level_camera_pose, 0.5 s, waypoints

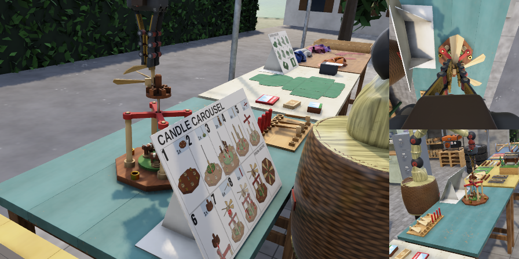R -110 159 858, 2 100 -3, -91 3 42, 10. Base. Camera 500, 2 38 93, 100 -5 0
R472540465502600497409503542010 B500500500

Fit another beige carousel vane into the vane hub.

R473545465502600497408503539000
